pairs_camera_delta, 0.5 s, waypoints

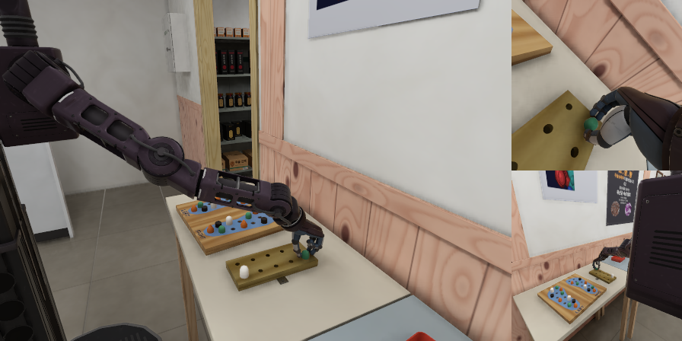R 131 213 755, 1 94 33, 89 -17 43, 23, tips 13 21 104, 20 57 105, 5 57 105, -8 33 55, -18 33 50. Camera 491, -2 -94 -33

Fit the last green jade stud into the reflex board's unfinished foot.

position x=+0 y=+4 z=+1 rotation rx=-0.1 ry=+0.0 rz=+0.0 grip=-11 thumb thumb_x=+0 thumb_y=+2 thumb_z=+0 index index_x=+0 index_y=-8 index_z=+0 middle middle_x=+0 middle_y=-8 middle_z=+0 ring ring_x=+0 ring_y=+1 ring_z=-1 little little_x=+0 little_y=+0 little_z=+0
